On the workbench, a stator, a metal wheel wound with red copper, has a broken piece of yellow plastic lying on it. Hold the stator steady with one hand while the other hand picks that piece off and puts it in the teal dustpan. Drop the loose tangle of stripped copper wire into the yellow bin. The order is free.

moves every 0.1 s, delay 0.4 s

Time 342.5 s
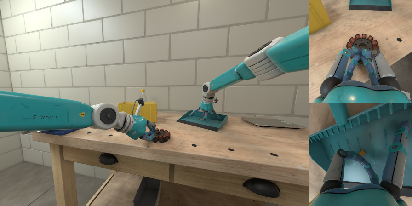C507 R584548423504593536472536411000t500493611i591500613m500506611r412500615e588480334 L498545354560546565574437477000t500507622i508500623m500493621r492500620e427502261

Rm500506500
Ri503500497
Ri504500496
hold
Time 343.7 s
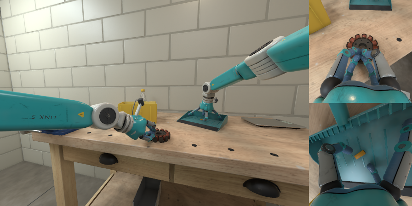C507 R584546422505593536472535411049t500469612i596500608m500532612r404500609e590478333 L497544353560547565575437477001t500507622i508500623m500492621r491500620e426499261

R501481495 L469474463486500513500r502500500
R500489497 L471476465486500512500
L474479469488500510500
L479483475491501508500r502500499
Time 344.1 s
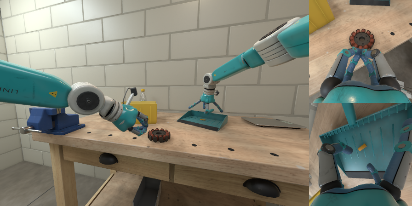C507 R584533419505593536472536411050t500469612i596500608m500532612r404500609e594468330 L487534342553561559581444484001t500507622i508500623m500492621r490500621e413482258

L485486481493501507500
L490490486494500505500m500502500
L493493491496500503500
L497496495
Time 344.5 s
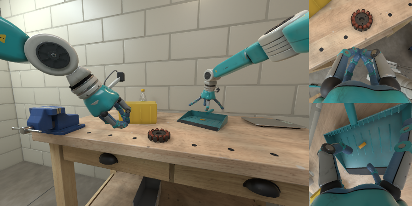C507 R584531419505593536472536411050t500469612i596500608m500532612r404500609e594466329 L475526328542577547589455493001t500507622i508500623m500492621r491500621e404468251

Lm500502499
hold
hold
Lm500502499
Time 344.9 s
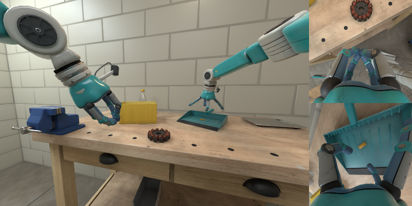C507 R584531419505593536472536411050t500469612i596500608m500532612r404500609e594466329 L471523324538582542591459496001t500507622i508500623m500492622r491500621e402464249

Rt500494505i496500503m500506505r504500503
Rt500481511i489500508m500519511r511500508 Li496500498
Rt500469511i482500512m500530511r518500512
Rt500470506i481500512m500533506r519500511
Rt500477500m500523500
hold
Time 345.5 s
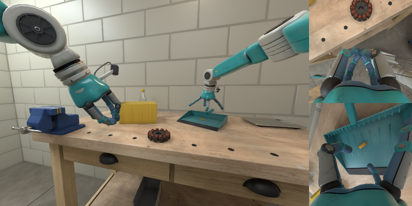C507 R584531419505593536472536411064t500461618i592500611m500539618r408500612e594466329 L471523324538582542591459496001t500507622i508500623m500493622r491500621e403464250

hold
hold
R492499493499498500500t500506500i494500500m500495500r506500500 Lt500499500i497500499m500501500r501500500
R482499485497497500500t500506500i489500500r510500500 Lt500517506i515500505m500483506r483500506
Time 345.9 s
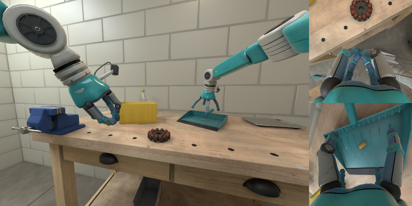C507 R584531419505593536472536411126t500429623i574500623m500571623r426500623e594466329 L471523324538582542591459496001t500507622i508500623m500493622r491500621e403464250

R473499478496497500500t500505500i494500500m500495500r504500500 L500498499t500546506i545500506m500452507r452500507
R466500473495496500500t500503500i497500500m500495500r504500500 Lt500559501i561500500m500437501r437500501
R460501469494495500500t500503500i498500500m500496500 Lt500549494i550500495m500450495r451500495
R456501466494495500500t500503500 Lt500526493
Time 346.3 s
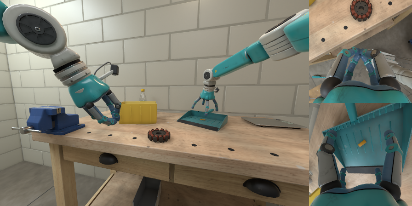C507 R580531416504594534474534409123t500432623i567500624m500568623r433500624e595465329 L471523324538582542591459496008t500510624i510500624m500489624r488500623e403464249

R454501464494494500500t500501501i497500501m500497501r503500501e492488500 Lt500509496m500491496r493500496
R455501464493494500500t500507502i488500502m500487502r513500502 Lm500497498
R454500465493494500500t500502501i496500501m500495501r504500501 Lr497500498
R455500466494494500500t500509501i487500501m500487501r513500501
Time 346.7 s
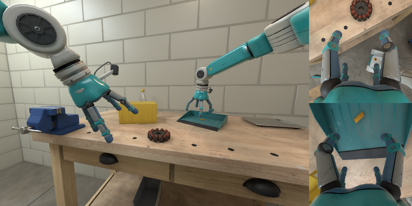C507 R562532403502596527480527406113t500436623i563500624m500563623r437500624e595460327 L471523324538582542591459496126t500572624i569500625m500429625r429500625e403464249

R455501465493494500500t500497498i507500498m500507498r493500498 Lm500497498
R455500465493495500500i508500498 Lm500496497r496500497
R455500465494495500500r491500498 Lm500496497r496500497
R456501466494494500500e474496505 Lt500499500m500496497r496500497
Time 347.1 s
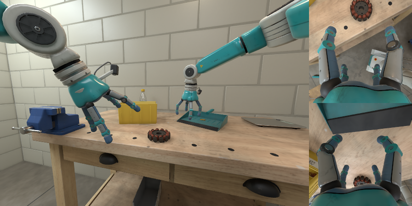C507 R542533387501598518490518402100t500441625i555500625m500554625r445500625e590456328 L471523324538582542591459496126t500574623i573500623m500430626r430500626e403464250

R460501469494495500500m500502500e472497505 Lm500496497r497500497
R465500472495496500500e475499504
R472500477496496500500e479500503
R478500483497497500500
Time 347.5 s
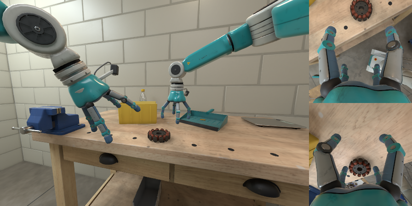C507 R522534372500600508498508400111t500437623i562500624m500562623r438500623e579455331 L471523324538582542591459496126t500573623i573500623m500431626r431500626e403464249

R484499488498498500500
R490499492498499500500 Lr499500500
R496499496
R500499498
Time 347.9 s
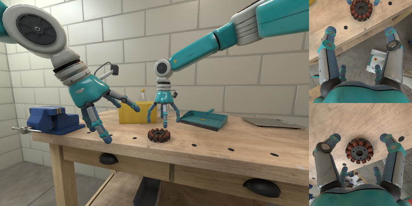C507 R508535362500600502504502400112t500437623i562500623m500563623r438500623e570454332 L471523324538582542591459496126t500573623i573500623m500428623r428500623e403464249

hold
hold
R501511500
R501523500
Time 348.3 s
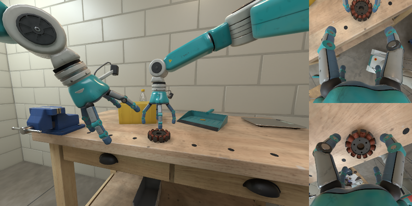C507 R506535360500600500505500400112t500437623i562500623m500563623r438500623e568455332 L471523324538582542591459496126t500573623i573500623m500427623r427500623e403464250

R501527500
R501525500
R501520500
R500514499
R500507499
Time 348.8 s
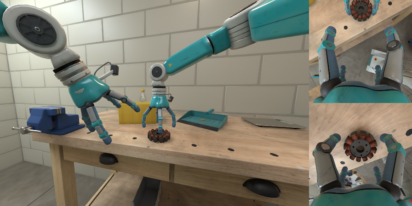C507 R506542360500600500505500400112t500437623i562500623m500563623r438500623e566459334 L471523324538582542591459496126t500573623i573500623m500427623r427500623e403464250

hold
hold
R501499499t500506500i496500500m500496500r504500500
Ri495500500m500495500r505500500
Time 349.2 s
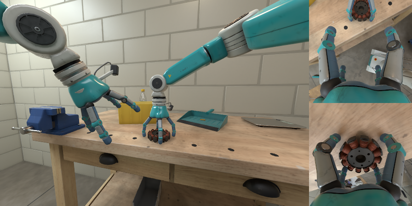C507 R506550360500600500505500400112t500437623i563500623m500563623r438500623e565463335 L471523324538582542591459496126t500573623i573500623m500427623r427500623e403464250

Rm500495500r505500500
Ri495500500m500495500r505500500
Rt500502500i495500500m500495500r505500500
Ri494500500m500495500r505500500
Rt500503500i494500500m500495500r505500500
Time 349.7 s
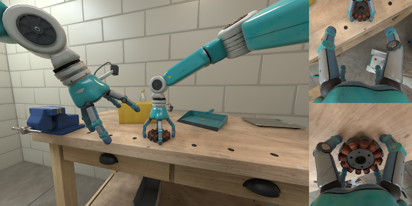C507 R506551360500600500505500400103t500442623i560500623m500559623r442500623e565463335 L471523324538582542591459496126t500573623i573500623m500427623r427500623e403464250

Rt500503500i494500500m500495500r505500500
Rt500504500i494500500m500500501r501500500
Rt500503500i494500500m500501500
Rt500504501i499500501
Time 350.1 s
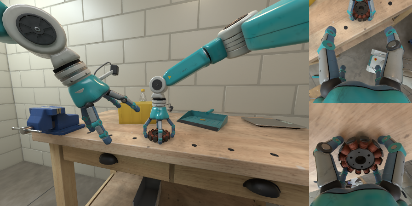C507 R506550360500600500505500400095t500445623i555500623m500554623r447500623e565463335 L471523324538582542591459496126t500573623i573500623m500427623r427500623e403464250

Ri492500501m500492500r508500500
Rt500511500i481500499m500481499r520500499
Rt500518499i469500496m500471497r531500496
Rt500520498i468500495m500470496r531500495
Rm500471496
hold
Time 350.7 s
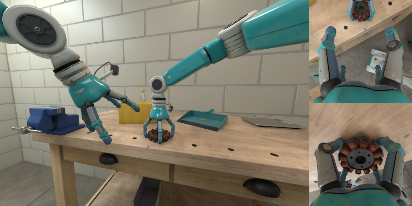C507 R506550360500600500504500400092t500448623i553500623m500553623r448500623e565463335 L471523324538582542591459496126t500573623i573500623m500427623r427500623e403464250

hold
R500494499
R500489499
R500487500500504501500
R500490499500508500500
R500492499500511500500
